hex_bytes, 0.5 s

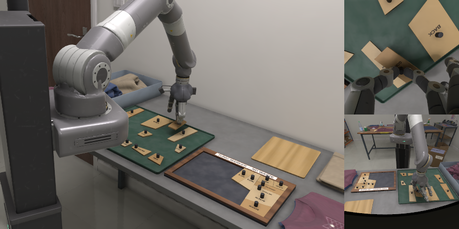R 80 642 1434, 0 100 3, -14 -3 99, 7, tips 0 -17 175, 30 100 174, 0 13 178, -30 103 173. Base. Camera 713, 3 40 92, 100 -8 0

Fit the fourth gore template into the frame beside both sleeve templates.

67B2967A6800800800FFF800800800800800800800800800800800800800800800
